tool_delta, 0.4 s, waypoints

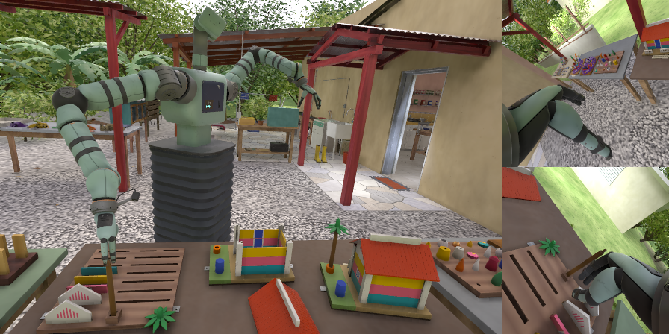R -340 435 592, 2 100 1, 35 0 -94, 18, tips 13 24 104, 18 54 105, 4 55 105. L 304 48 1384, 0 100 0, -92 0 38, 81, tips 13 10 103, 18 -89 104, 3 -90 105. Base. Camera 1280, 2 27 96, 100 -6 0

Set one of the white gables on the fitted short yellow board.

R422500529500498524499t499501500i499501500m500500500 L500500500499500500500 B500500500
